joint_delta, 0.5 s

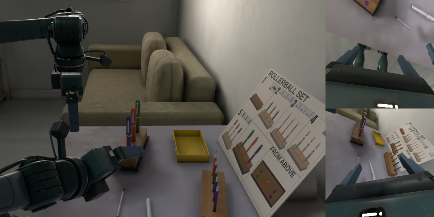R joints 26 90 -48 129 -54 6 -100, 431 -224 174, 64 68 -35, 67 -28 69, 110. L joints 93 12 -82 106 -84 97 -85, 352 -23 202, 0 0 -100, 0 -100 0, 110. Torso joints 324. Base. Camera 358 -799 548, 25 89 -39, 97 -25 5

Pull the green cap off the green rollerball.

R800419096516543229652500 L499500499500499500500500 B500500500
